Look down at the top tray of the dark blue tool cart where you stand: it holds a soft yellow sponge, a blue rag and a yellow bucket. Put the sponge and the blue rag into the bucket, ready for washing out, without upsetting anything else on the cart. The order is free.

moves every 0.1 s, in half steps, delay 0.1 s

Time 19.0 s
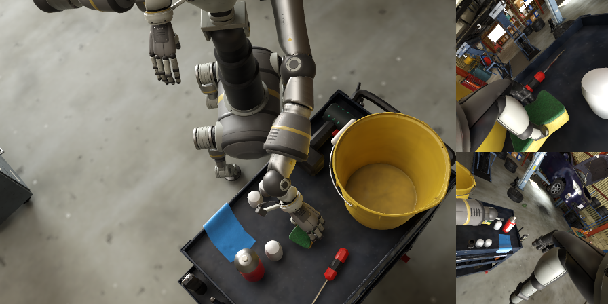C564 R426752424500600500499500400081t513490603i518589604m503590605r489590602l476588586e351726468 L495851342503600495430505571048t513492605i517432605m503432605r489436603l477435592e498792436

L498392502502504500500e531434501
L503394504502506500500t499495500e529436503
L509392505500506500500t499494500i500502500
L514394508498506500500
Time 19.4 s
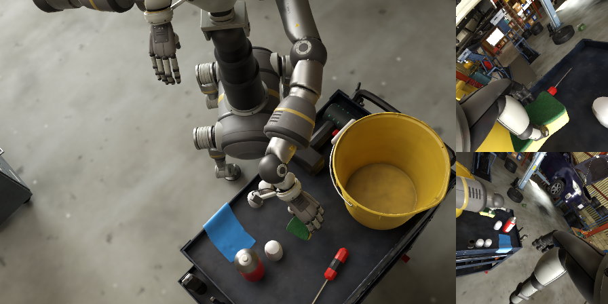C564 R426752424500600500499500400081t513490603i518589604m503590605r489590602l476588586e351726468 L495827343503600496433505574049t513493605i517432605m503432605r489436603l477435592e506778436

L520396511498508502500t500491499i500504500m500502500
L529400513500510502500t500491499
L538404518500512502500t500493499m500501500
L551412524500516502500t499495500i500502500l500501500e558456531
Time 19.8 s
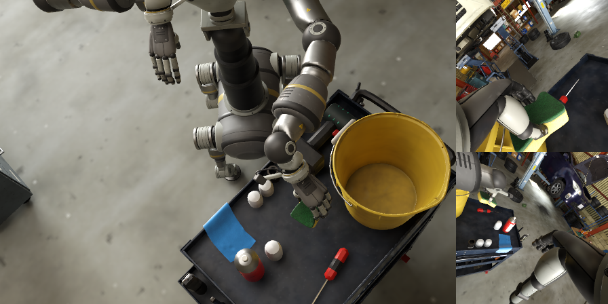C564 R426752424500600500499500400081t513490603i518589604m503590605r489590602l476588586e351726468 L501802346501600495439505579045t514490605i517433605m503433605r489436603l477435592e517764441

L564422530501520504500t499496500e567460537
L577438537502524502500t499496500
L586456542504526501500t499496500
L591474545504528499500i500501500
